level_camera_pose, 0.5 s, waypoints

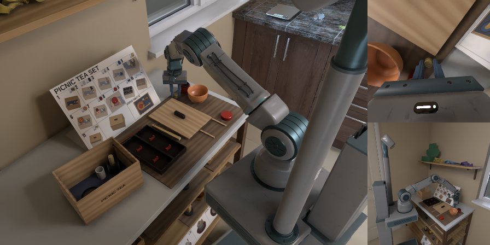R -66 860 1135, -1 100 1, -100 -1 3, 23. Base. Camera 892, -2 68 73, 100 3 0
R484715534499600501400499503023 B500500500

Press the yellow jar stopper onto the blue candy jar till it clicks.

R482707529499600501400499503000
